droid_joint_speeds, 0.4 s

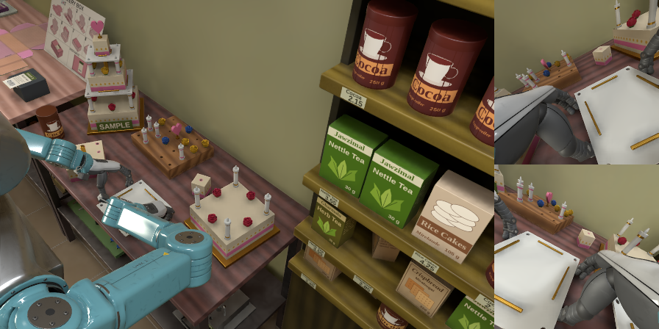R joints 82 -1 -107 88 26 -73 119, 486 117 25, 2 27 -96, 100 -9 -1, 70, tips 13 4 125, 20 89 125, 4 89 125. L joints 49 71 -70 114 29 -38 76, 489 298 23, 1 -27 -96, -100 -9 2, 69, tips 13 -5 124, 24 -89 125, 6 -89 125. Torso joints 185. Base. Camera 101 -612 1007, 54 50 -68, 70 -71 3

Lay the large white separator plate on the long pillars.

[0.02, 0.01, 0.02, 0.04, 0.02, -0.03, -0.01, 0.29, 0.000, 0.000, 0.000, 0.001, -0.005, 0.001, 0.000, -0.003, 0.000, 0.02, 0.03, 0.01, 0.04, 0.04, -0.01, -0.01, 0.32, 0.002, -0.006, 0.000, -0.002, 0.005, 0.000, 0.000, 0.003, 0.000, 0.000, 0.000, 0.000, 0.000]
